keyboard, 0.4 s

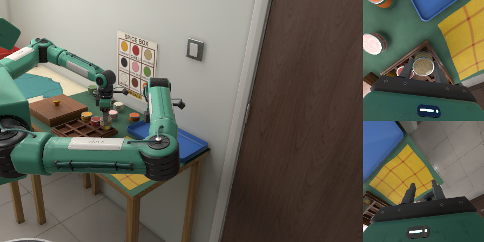R -41 637 1061, 0 100 -1, 35 0 -94, 44. L -291 740 1366, 0 100 -1, 13 -1 -99, 53. Camera 814, 4 46 89, 100 -10 0

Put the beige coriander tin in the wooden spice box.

L> f2 x10
